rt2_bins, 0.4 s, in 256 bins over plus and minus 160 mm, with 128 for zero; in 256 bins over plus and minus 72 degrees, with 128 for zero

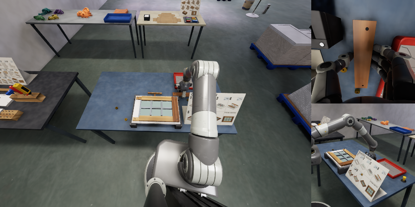R 723 33 826, 1 0 -100, 98 18 1, 52, tips 0 -40 175, 30 36 178, 0 36 178, -30 37 178. Base. Head 11 57. Camera 9 170 1680, 53 11 -84, 19 -98 0

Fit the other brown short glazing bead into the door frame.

0 128 128 128 128 128 128 200 128 147 123 128 117 126 128 118 126 128 117 127 128 128 128 128 128
